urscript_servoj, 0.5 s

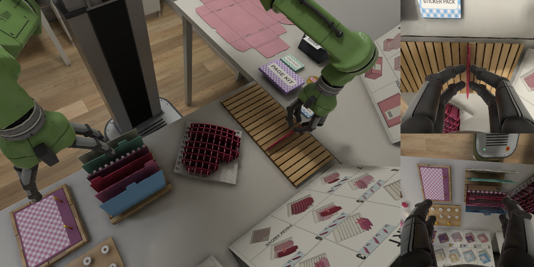R joints 19 -27 88 47 127 138 19, 453 -323 230, 0 0 -100, 0 100 0, 126, tips 18 -74 147, 18 74 147, -18 74 147, -18 -74 147. L joints 7 39 17 21 34 -94 -165, 633 244 75, -1 -10 -99, 100 -9 0, 5, tips 18 11 147, 18 -11 146, -18 -10 147, -18 11 147. Torso joints 835. Base. Camera 737 -251 654, -38 35 -86, 62 78 4
servoj([0.3264, -0.4659, 1.5395, 0.8127, 2.2218, 2.4140, 0.3249]) # right
rq_move(0) # right
set_thumb([0.018, -0.074, 0.147]) # right
set_index([0.018, 0.074, 0.147]) # right
set_middle([-0.018, 0.074, 0.147]) # right
set_ring([-0.018, -0.074, 0.147]) # right
servoj([0.1299, 0.6865, 0.2984, 0.3674, 0.5975, -1.6417, -2.8882]) # left
rq_move(244) # left
set_thumb([0.018, 0.011, 0.147]) # left
set_index([0.018, -0.011, 0.146]) # left
set_middle([-0.018, -0.010, 0.147]) # left
set_ring([-0.018, 0.011, 0.147]) # left
set_torso([0.835])
set_base([0.000, 0.000, 0.0000])

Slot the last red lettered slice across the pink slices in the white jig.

servoj([0.3267, -0.4683, 1.5385, 0.8156, 2.2232, 2.4122, 0.3259]) # right
servoj([0.1234, 0.7714, 0.2004, 0.3104, 0.5622, -1.5496, -2.9265]) # left
set_thumb([0.018, 0.010, 0.146]) # left
set_index([0.018, -0.011, 0.147]) # left
set_middle([-0.018, -0.011, 0.147]) # left
